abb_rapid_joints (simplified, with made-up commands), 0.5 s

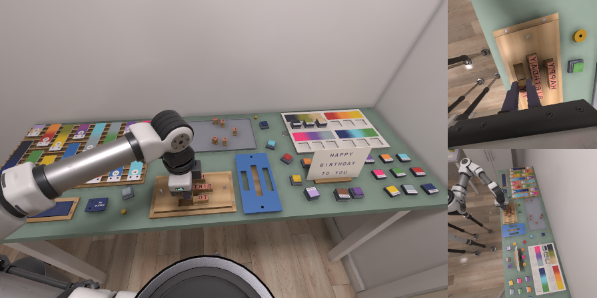R joints -73 97 86 139 83 87 32, 557 14 73, 1 0 -100, 99 -15 1, 16. Torso joints 581. Base. Head -13 48. Camera 247 -17 571, 65 -15 -74, -22 -98 0
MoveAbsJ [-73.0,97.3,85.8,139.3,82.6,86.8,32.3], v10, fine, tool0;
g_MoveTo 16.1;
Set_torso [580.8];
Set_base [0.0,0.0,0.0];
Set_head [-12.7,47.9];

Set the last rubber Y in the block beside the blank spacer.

MoveAbsJ [-73.3,97.0,86.9,139.5,83.1,86.6,31.7], v20, fine, tool0;
g_MoveTo 9.1;
Set_base [-0.2,-0.1,0.0];
